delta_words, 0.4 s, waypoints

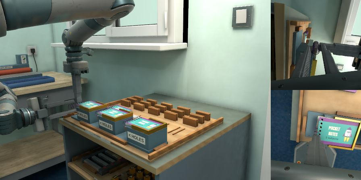R -252 264 983, 0 100 0, 69 0 -73, 0. L -276 285 959, 72 1 70, -19 -96 21, 29. Base. Camera 360, -1 23 97, 100 3 0

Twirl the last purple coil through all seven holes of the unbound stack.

R down 2 near 1 tipaway 0 L left 1 tipnear 35 tipright 34 B500499500
